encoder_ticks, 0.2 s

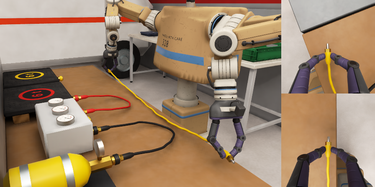R joints 129 58 -144 140 -82 -8 -14, 240 -459 68, -1 -34 -94, -100 4 -1, 10, tips 0 -13 145, 0 14 146. L joints 134 75 -143 128 -84 -17 -61, 282 521 67, 12 32 -94, 94 -34 1, 10, tips 0 13 145, 0 -14 146. Torso joints 471. Base. Camera 766 900 448, -45 -82 -35, -88 48 1
3520,2713,412,3642,1119,1953,1890,10,0,-13,145,0,14,146,3578,2906,420,3499,1088,1858,1355,10,0,13,145,0,-14,146,471,0,0,2048

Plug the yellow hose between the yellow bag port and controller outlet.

3578,2714,425,3651,1090,2016,1883,0,0,11,132,0,-22,124,3617,2846,408,3456,1098,1921,1346,0,0,-10,132,0,21,125,472,0,0,2048
